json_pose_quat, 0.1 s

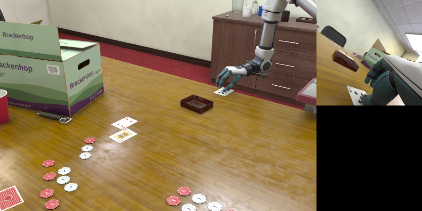R 309 -614 25, 55 -33 -76, 66 -39 64, 25, tips 15 28 124, 23 67 125, 6 67 125, -10 40 66. Camera 1615 64 637, -69 -57 -44, -63 78 -1
{"arm": {"position": [0.309, -0.614, 0.025], "rotation": [0.298, 0.817, 0.464, 0.170], "gripper": 0.025, "thumb": [0.015, 0.028, 0.124], "index": [0.023, 0.067, 0.125], "middle": [0.006, 0.067, 0.125], "ring": [-0.010, 0.040, 0.066]}}

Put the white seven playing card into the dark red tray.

{"arm": {"position": [0.303, -0.606, 0.024], "rotation": [0.297, 0.815, 0.467, 0.171], "gripper": 0.036, "thumb": [0.015, 0.016, 0.126]}}
